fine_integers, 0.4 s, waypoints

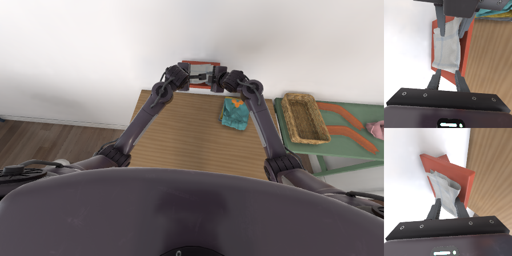R 678 -22 315, 69 44 -58, -64 0 -77, 34. L 653 81 337, 76 -9 -64, -65 -1 -76, 34. Base. Camera 121 7 812, 46 5 -89, 10 -99 0
67794,-2208,31494,-17227,13815,-3650,3406,65303,8099,33673,-16994,17570,-8793,3417,0,0,0

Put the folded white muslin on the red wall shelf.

63974,-2276,31504,-17227,13813,-3652,3406,61460,8071,33604,-16919,17555,-8772,3417,-10,-20,-2
